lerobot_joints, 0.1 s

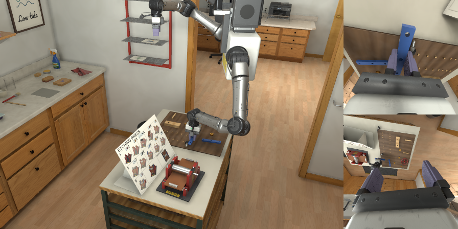R joints 122 21 -99 79 -62 98 -123, 544 -87 699, 0 0 -100, 0 -100 0, 94. L joints -5 42 -37 116 28 -83 117, 280 254 99, 1 -1 -100, 95 -31 1, 19. Torso joints 748. Base. Camera 345 1841 1195, 4 -86 -50, -100 -5 1
{"right_j1.pos": 121.7, "right_j2.pos": 21.3, "right_j3.pos": -99.2, "right_j4.pos": 79.1, "right_j5.pos": -61.5, "right_j6.pos": 98.2, "right_j7.pos": -122.6, "right_grip.pos": 100, "left_j1.pos": -5.1, "left_j2.pos": 41.7, "left_j3.pos": -37.2, "left_j4.pos": 115.8, "left_j5.pos": 28.4, "left_j6.pos": -83.4, "left_j7.pos": 116.6, "left_grip.pos": 20, "t1.pos": 747.9, "forward.pos": 0.0, "left.pos": 0.0, "turn_left.pos": 0.0}

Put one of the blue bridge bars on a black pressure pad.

{"right_j1.pos": 121.7, "right_j2.pos": 21.3, "right_j3.pos": -99.3, "right_j4.pos": 79.2, "right_j5.pos": -61.6, "right_j6.pos": 98.2, "right_j7.pos": -122.5, "right_grip.pos": 100, "left_j1.pos": -4.3, "left_j2.pos": 47.8, "left_j3.pos": -32.6, "left_j4.pos": 117.0, "left_j5.pos": 35.7, "left_j6.pos": -83.2, "left_j7.pos": 113.0, "left_grip.pos": 0, "t1.pos": 748.4, "forward.pos": 0.1, "left.pos": 0.1, "turn_left.pos": 0.0}
